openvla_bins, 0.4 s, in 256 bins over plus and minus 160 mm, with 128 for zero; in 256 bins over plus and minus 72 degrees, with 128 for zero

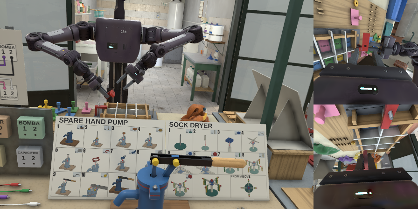R -290 -53 1490, 64 70 32, -9 -34 93, 11. L -201 -112 1455, -76 63 16, -64 -69 -33, 41. Base. Camera 664, 8 -94 -34

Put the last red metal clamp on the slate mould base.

128 128 128 128 128 128 0 116 137 130 128 129 129 94 128 128 128
